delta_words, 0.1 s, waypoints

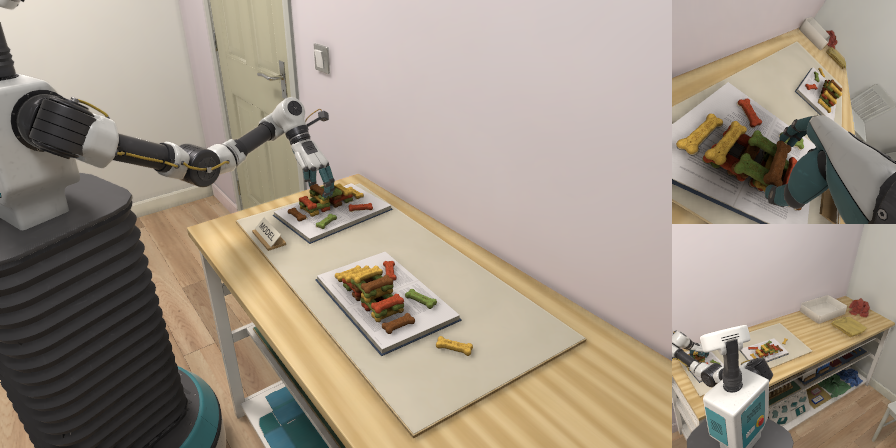R -78 649 1307, 1 100 0, 57 0 -82, 66, tips 14 7 124, 24 88 125, 6 88 125, -11 43 56, -22 42 51. Base. Camera 734, -2 51 86, 100 5 0

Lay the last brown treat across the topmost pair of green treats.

R up 6 near 1 ccw 1 open 12t500493500i500506500m500506500r500500502l500499502 B500500500
